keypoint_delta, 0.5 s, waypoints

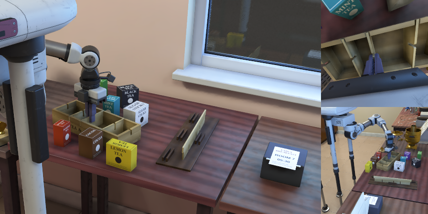R -208 697 1422, 0 100 1, 80 0 -60, 4. Base. Camera 750, 2 41 91, 100 -5 0

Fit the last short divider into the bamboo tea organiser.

R500500501488500508510500491 B499500500
